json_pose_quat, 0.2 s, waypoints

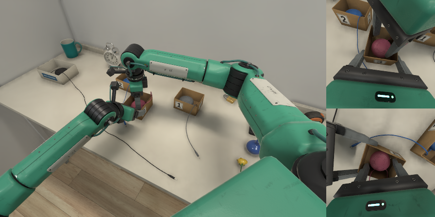R 662 -204 835, 1 3 -100, 95 -32 0, 71. L 634 -169 824, 47 -61 -64, -79 -61 0, 88. Camera 127 -40 1351, 61 -33 -72, -48 -88 0
{"right": {"position": [0.662, -0.204, 0.835], "rotation": [0.011, -0.812, -0.583, -0.014], "gripper": 0.071}, "left": {"position": [0.634, -0.169, 0.824], "rotation": [0.189, 0.811, -0.400, 0.382], "gripper": 0.088}}

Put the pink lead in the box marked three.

{"right": {"position": [0.660, -0.207, 0.873], "rotation": [0.008, -0.858, -0.512, -0.031], "gripper": 0.061}, "left": {"position": [0.634, -0.168, 0.825], "rotation": [0.190, 0.812, -0.400, 0.381], "gripper": 0.083}}
